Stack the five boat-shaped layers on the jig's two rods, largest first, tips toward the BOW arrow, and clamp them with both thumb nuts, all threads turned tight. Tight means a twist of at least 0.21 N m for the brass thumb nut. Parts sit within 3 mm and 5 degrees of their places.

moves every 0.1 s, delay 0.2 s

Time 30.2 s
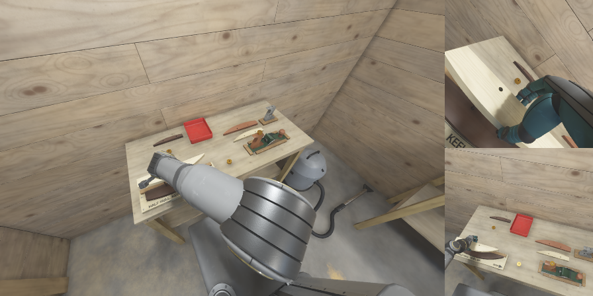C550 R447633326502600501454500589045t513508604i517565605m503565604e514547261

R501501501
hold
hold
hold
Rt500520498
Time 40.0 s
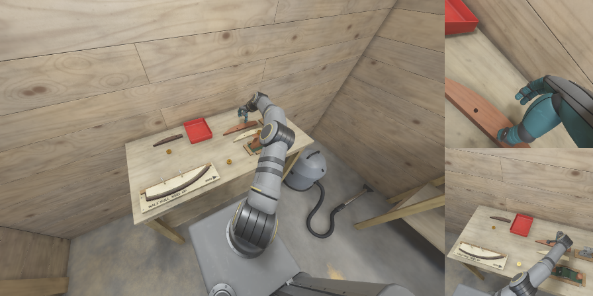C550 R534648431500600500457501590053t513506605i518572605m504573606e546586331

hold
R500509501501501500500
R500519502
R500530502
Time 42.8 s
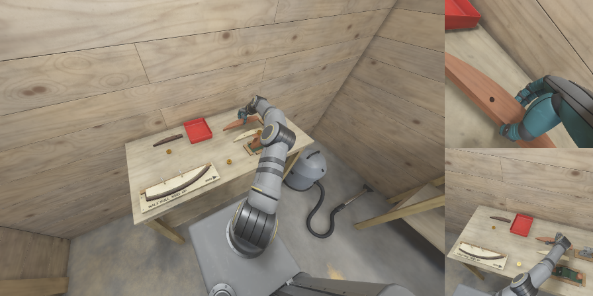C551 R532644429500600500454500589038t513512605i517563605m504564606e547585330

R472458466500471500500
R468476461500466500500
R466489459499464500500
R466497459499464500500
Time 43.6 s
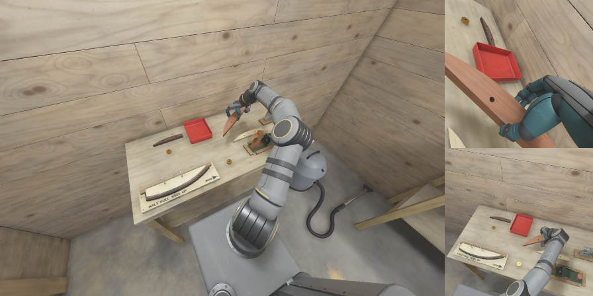C550 R515630408501600501410500544038t513512605i517563605m504564606e551574322

R466500459500463500500
R466500459500463500500
R466500459500464500500
R466500459499464500500
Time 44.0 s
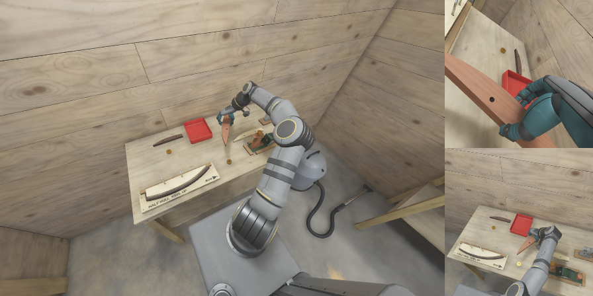C550 R503630393500600501400500500038t513512605i517563605m504564606e551574321

R466501459499464500500
R466500459499464500500
R466500459499464500500
R466500459499464500500e488503508
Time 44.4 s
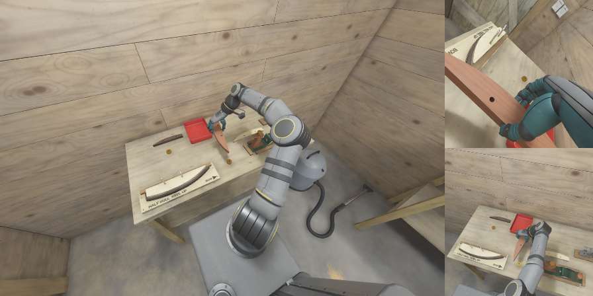C550 R492631380500600501408501462038t513512605i517563605m504564606e549573323

R466500459499465500500e486504509
R467500459500465500500
R467500459500465500500
R467499459500464500500
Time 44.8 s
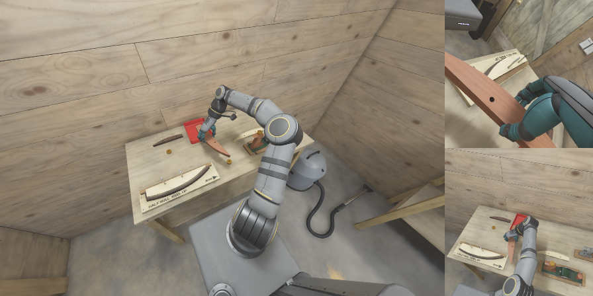C550 R481631367500600501429501429038t513512605i517563605m504564606e544574325

R467500460500464500500
R466499460499464500500
R467500460499465500500
R467499459499465500500
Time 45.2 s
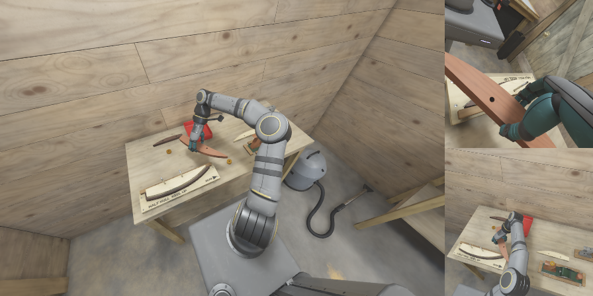C550 R472631356500600501458501409038t513512605i517563605m504564606e537574328

R467500459500465500500
R467499459500465500500
R467500459500465500500
R467499460500465500500
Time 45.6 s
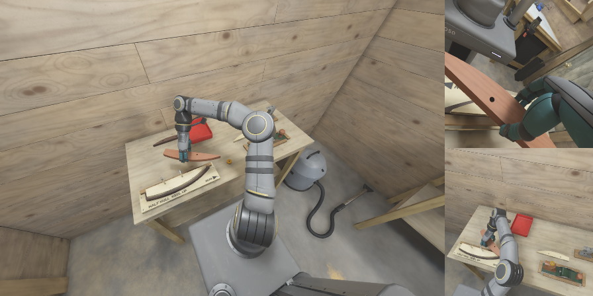C550 R460631341500600500500500400038t513512605i517563605m504564606e526575330

R468500461500465500500
R472499466500470500500
R478500473500476500500
R486499483500485500500
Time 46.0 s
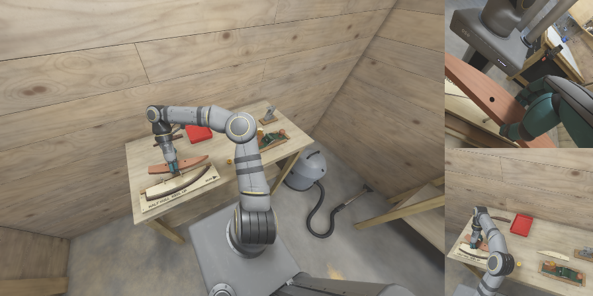C550 R450631329500600500536500407038t513512605i517563605m504564606e514577330

hold
R498499497
hold
hold
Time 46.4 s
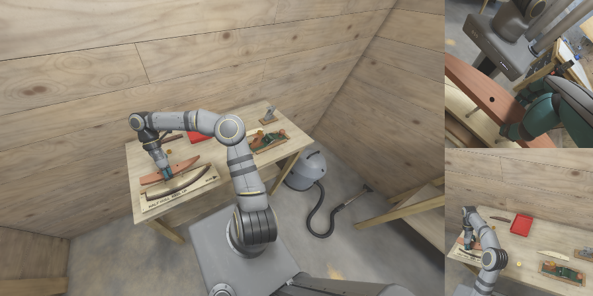C550 R447631326500600500545500411038t513512605i517563605m504564606e508578329

hold
hold
R502499501
hold
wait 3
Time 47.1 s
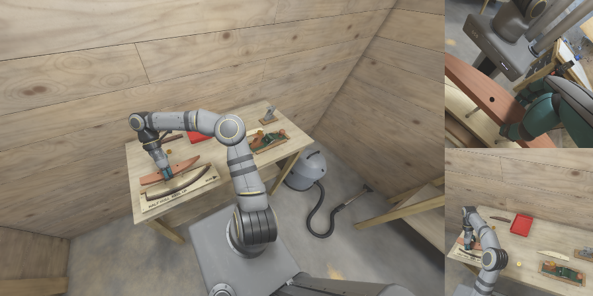C550 R448631326500600500545500411038t513512605i517563605m504564606e509578329

R501504501t501516497i500491498m500494498
R501509502t501519496i500489498m500493498
R501511503t501520496i500488498
R500509502m500493498
hold
R501502501
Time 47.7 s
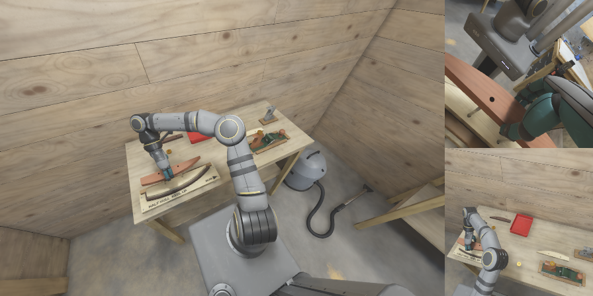C550 R448634327500600500545500411037t513513605i518563605m503563605e509579330

hold
hold
hold
hold
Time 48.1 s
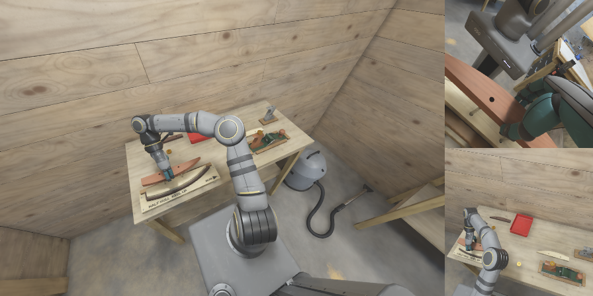C550 R448634327500600500545500411037t513513605i518563606m503563605e509579330

R500500500
R500500500500500499500
R500501500
R500502500
R501504500
R501504500
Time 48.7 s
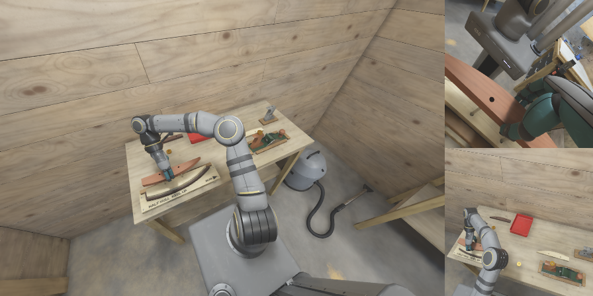C550 R448635327501600500545500411037t513513605i518563606m503563605e508580330

R501505500
R500499500
hold
hold
hold
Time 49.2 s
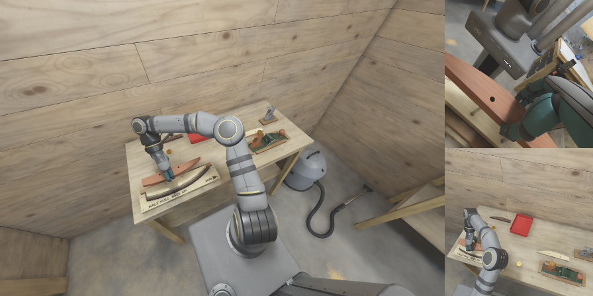C550 R448635327501600500545500411037t513513605i518563606m503563605e508579330

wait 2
R501497500500499500500
R501495500
hold
R501496500
hold
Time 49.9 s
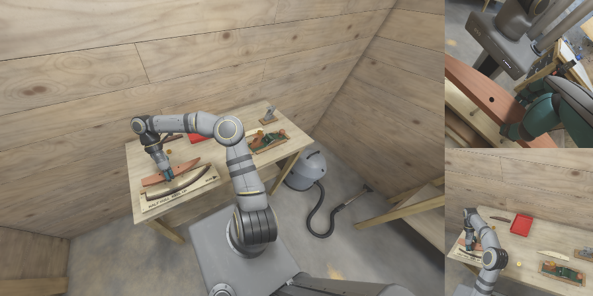C550 R448634327501600500546500411037t513513605i518563606m503563605e508579330

hold
hold
R501500499501501499500
R501501498501501498500
hold
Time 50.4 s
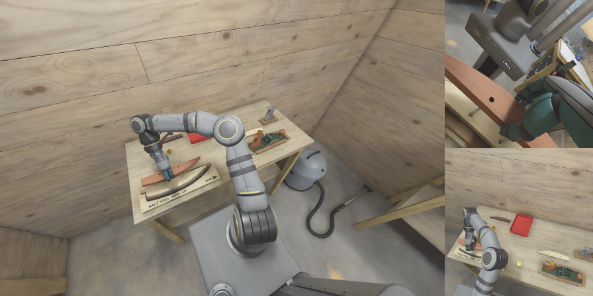C550 R448634327501600500546500411037t513513605i518563606m503563605e508579330

hold
R501500500
hold
hold
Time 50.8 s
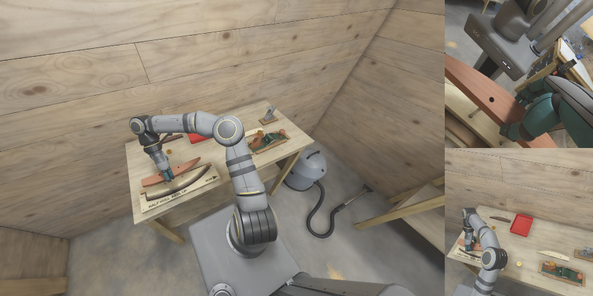C550 R448634326503600501545500411037t513513605i518563606m503563605e508579330

hold
R500500500
R500501500
R500503500
R501504500
R501505500
R501505500
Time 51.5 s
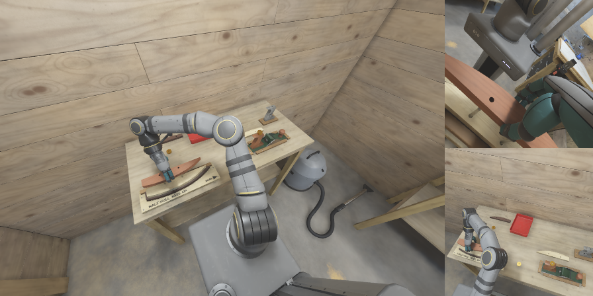C550 R448636326503600501545500411037t513513605i518563606m503563605e507579330

R501506501
R501507501
R501507501500500501500
R501507500
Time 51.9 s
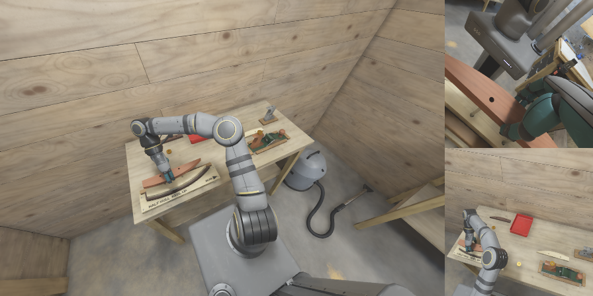C550 R448637326503600501545500411037t513513605i518563606m503563605e507580330

R501507500
R501506500
R500506500
R500505500
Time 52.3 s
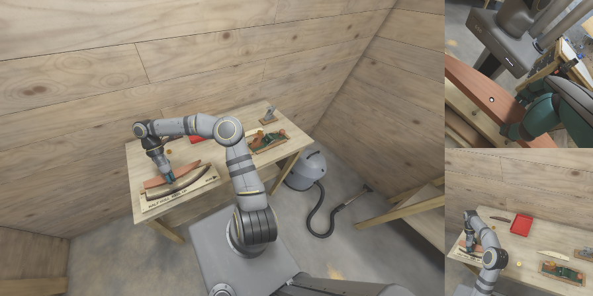C550 R448640326502600501545500411037t513513605i518563606m503563605e508581331

R501504499
hold
hold
R501500500
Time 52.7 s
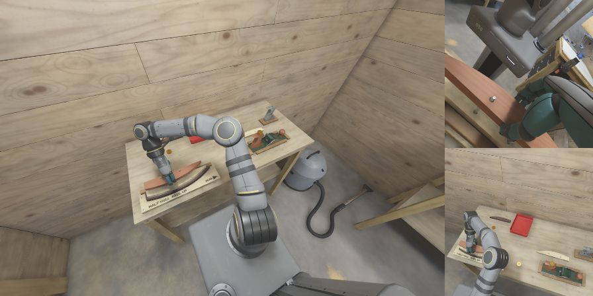C550 R448642326502600501545500411037t513513605i518563606m503563605e508581331

hold
R500500501
R500500502
hold
R500500502
hold
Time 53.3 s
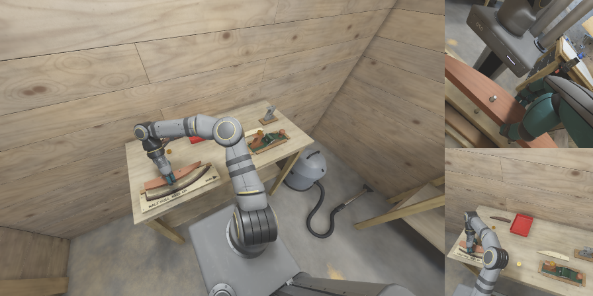C550 R448642326502600501545500411037t513513605i518563606m503563605e507581331

R501500500
R501500499
R501502499
R501502499
R501503500
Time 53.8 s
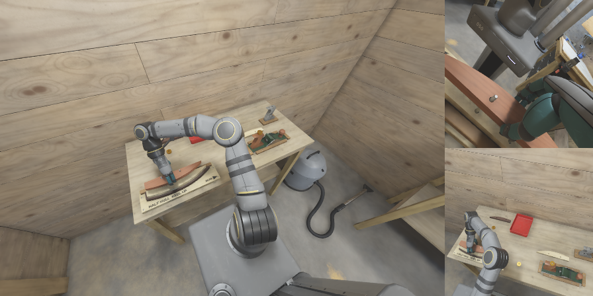C550 R448642326502600501545500411037t513513605i518563606m503563605e507581331

R501503500
hold
hold
Ri499487497m501493499
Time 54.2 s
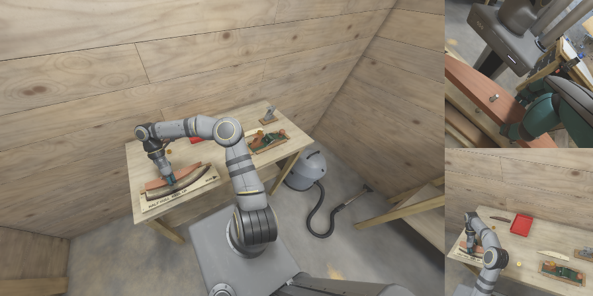C550 R448643326502600501545500411037t513513605i518563606m503563605e507582331

R500499501
hold
hold
R501504500
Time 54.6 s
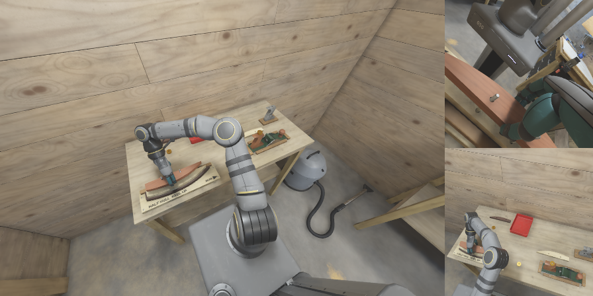C550 R448643326502600501545500411037t513513605i517563605m504563606e507582331

R501509500
R501514500
R500517500
R500516500
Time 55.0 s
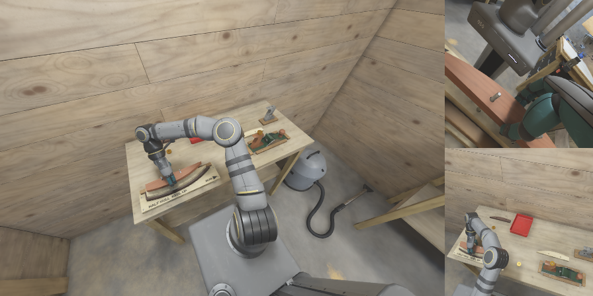C550 R448646326502600501545500411037t513513605i517563605m504563606e507583331

R500514501
R501509501
R501506501
R501503500
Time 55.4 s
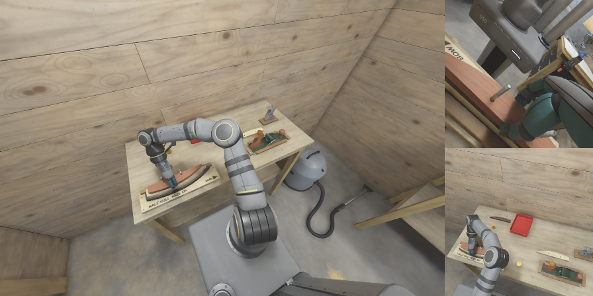C550 R448651326502600501545500411037t513513605i517563605m504563606e506585332

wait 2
Rt501515498i500491498m500495499
Rt500505500i500497500m500498500
Rt500499500i500501500m500501500
Rt500499500i500502500m500502500
Rt500499500i500502500m500502500
Rt500498500i500502500m500503500
Rt500495500i500506500m500506500
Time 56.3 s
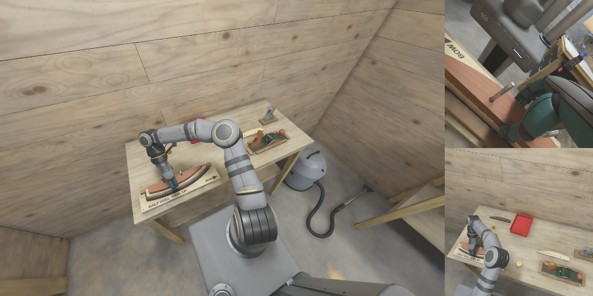C550 R448651326502600501545500411042t513510605i518565606m504565606e506585332

Rt500494500i500508500m500508500
Rt500496500
Rt500499500m499503500
R500497500
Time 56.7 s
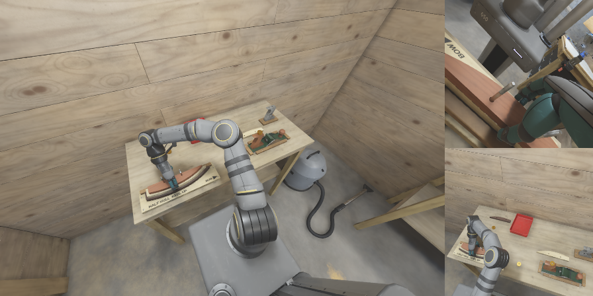C550 R448651326502600501545500411055t513505605i518572606m504573606e506585332

R500487500
R501472501500501500500
R506453505501505502500
R512442511503511506500
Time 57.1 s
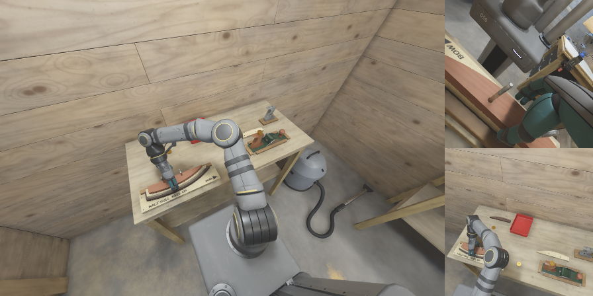C550 R448648326502600501545500411054t513506605i518573606m503573606e507584332

R522451519507519511500e550467490
R530470526510527516500t500497500i500504500m500504500
R535488530512531520500t500491500i500509500m500509500
R537497532512533522500t500490500i500510500m500510500
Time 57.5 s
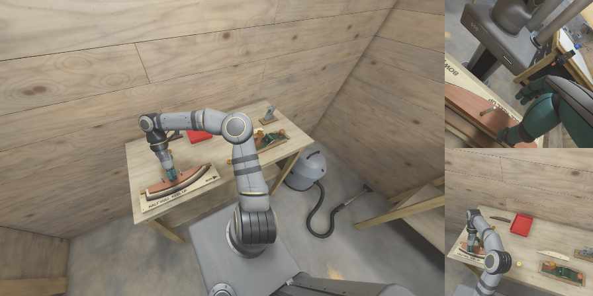C550 R454633332491599510524512404057t513505605i518575606m503575606e519574329

R538499533511535521500m500507499
R540500535509537519500
R541500539505539515500
R542500541500540512500
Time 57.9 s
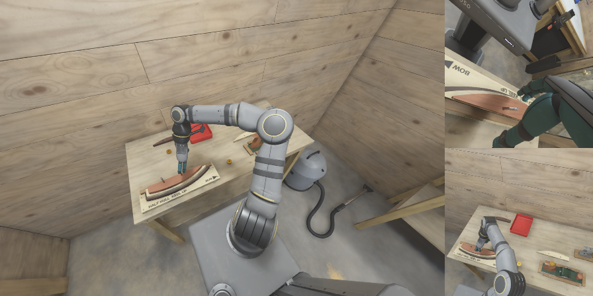C550 R465632343476593528482525405075t512495605i518583606m503583605e543567320

R543500543497541510500
R543500544496542510500
R543500544496542510500
R543500543497542511500
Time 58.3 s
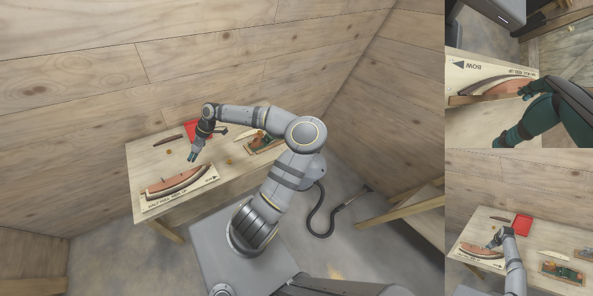C550 R477632355479591536445519419075t513495605i518583606m503583605e556567311

R543500543497541511500
R543500543498541512500
R543500544498541512500
R543500544499541513500
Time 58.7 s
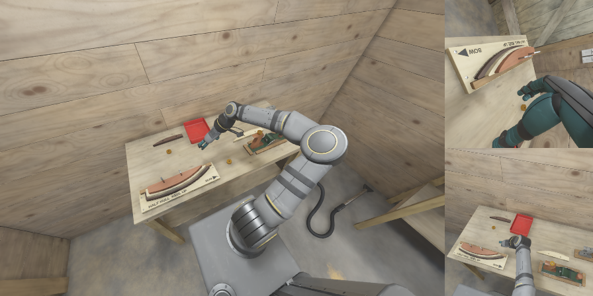C550 R492632371486590541410506457075t513495605i518583606m503583605e564568304

R543500544499541513500
R543500543500541514500
R543500543501541514500
R543500543501540515500
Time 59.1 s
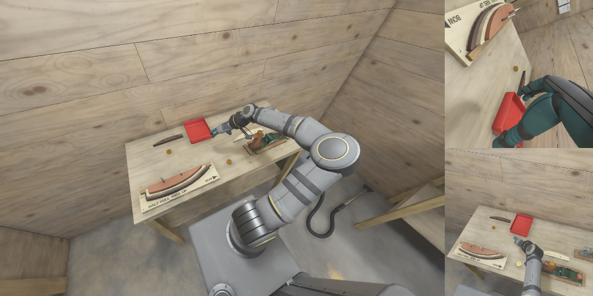C550 R506632385493589544400491501075t513495605i518583606m503583605e568569300

R542500543501540515500
R542500543499540515500
R540500542493539513500
R537500541486537511500
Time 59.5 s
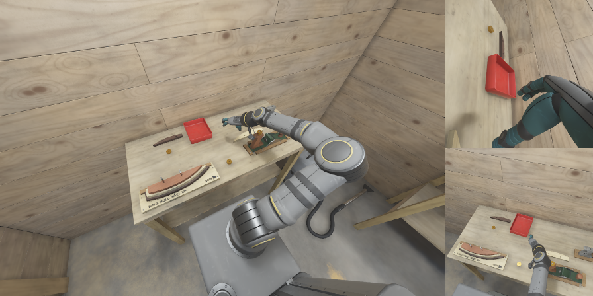C550 R518632397497588547410477538075t513495605i518583606m503583605e570570298

R534499540479534510500
R531500538475532509500
R528514534473529507500
R523530529473525505500
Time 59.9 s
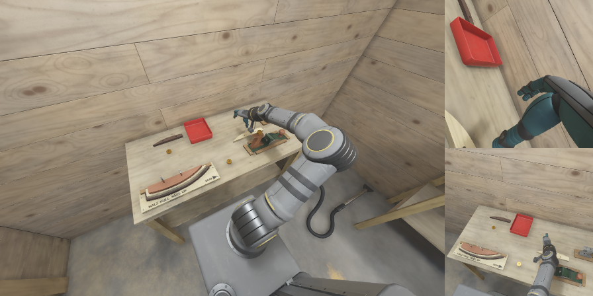C550 R532634410501597525438481576075t513495605i518583606m503583605e560565306

R515542520478517502500
R508543512485510500500
R502531505492504499500
hold
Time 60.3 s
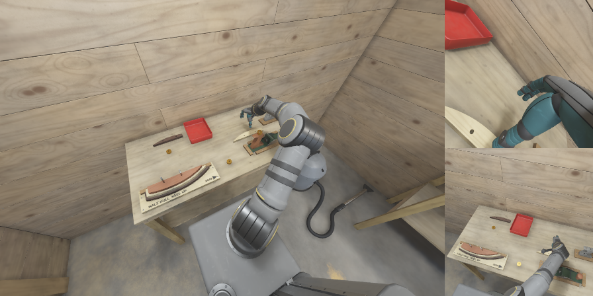C551 R537644415500600503454497589075t513495605i518583606m503583605e551570318

hold
hold
hold
hold
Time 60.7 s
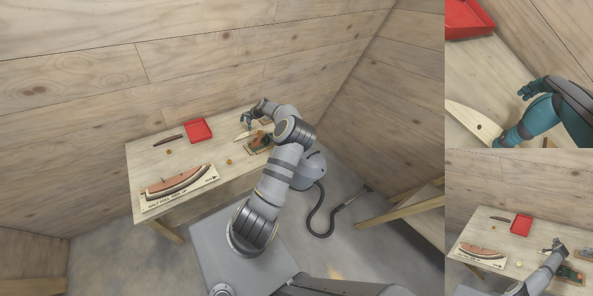C550 R537648415501600500455500589075t513495605i518583606m503583605e551572321

hold
hold
R499500500
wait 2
R500514500500500501500
R500527499
R501535499
R500532499
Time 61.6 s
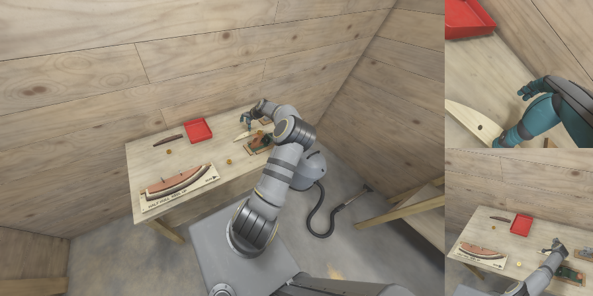C550 R537651416500600500455500589075t513495605i518583606m503583605e551574322

R500521500
R500511500
hold
hold
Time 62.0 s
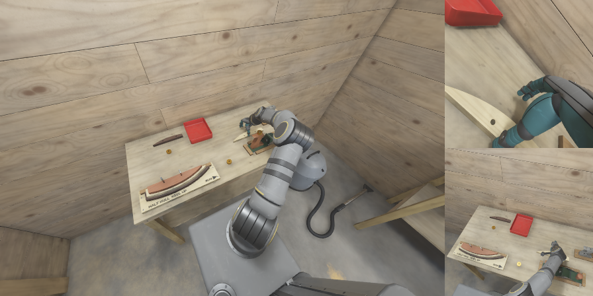C550 R537660415500600500455500589075t513495605i518583606m503583605e553577323

hold
R500500500
R500502500
R500504500
R499506500
R499507500
